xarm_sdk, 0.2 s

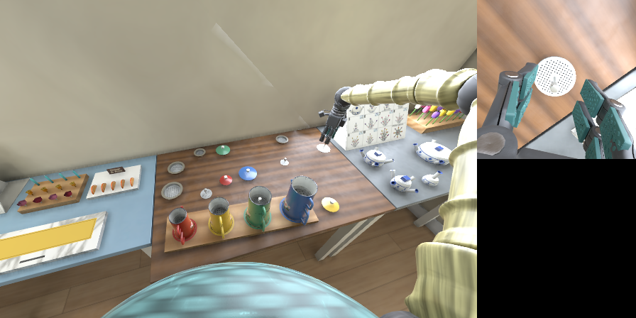R 887 -511 881, 0 0 -100, 72 -69 0, 56. Base. Camera 132 -4 1490, 70 -2 -71, -3 -100 0
arm.set_servo_cartesian([887.1, -511.4, 880.7, 180.0, 0.1, 46.0])
arm.set_gripper_position(424)
base.move(0.0, 0.0, 0.0)

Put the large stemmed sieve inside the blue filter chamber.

arm.set_servo_cartesian([887.4, -509.6, 877.6, 180.0, 0.1, 45.8])
arm.set_gripper_position(211)
